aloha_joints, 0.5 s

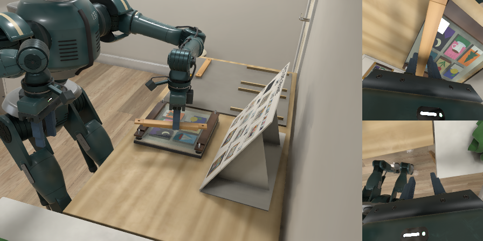R joints 87 82 -70 128 -79 103 -152, 326 -332 975, 1 2 -100, 31 -95 -2, 40. L joints 80 20 -78 92 80 -98 -79, 466 45 889, 1 -1 -100, -51 86 -1, 25. Torso joints 330. Base. Camera 994 -842 1504, -43 75 -51, 84 53 7
[1.390, 0.357, -1.360, 1.607, 1.400, -1.713, -1.385, 0.23, 1.513, 1.436, -1.216, 2.227, -1.383, 1.792, -2.645, 0.36, 0.330, 0.000, 0.000, 0.000]

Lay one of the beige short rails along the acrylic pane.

[1.380, 0.236, -1.399, 1.473, 1.367, -1.667, -1.671, 0.00, 1.513, 1.438, -1.216, 2.227, -1.383, 1.791, -2.645, 0.36, 0.330, 0.000, 0.000, 0.000]
